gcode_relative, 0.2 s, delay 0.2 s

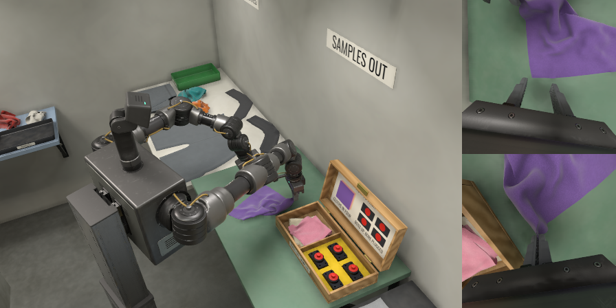R 685 -122 51, 7 1 -100, 46 89 4, 2. L 632 70 102, 25 -21 -94, -90 31 -31, 46. Base. Camera -329 -1037 1376, 47 63 -61, 75 -65 -9

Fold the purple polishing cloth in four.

T1 G91 G1 X0.0 Y0.0 Z0.0 A0.0 B0.0 C0.0 S0.0
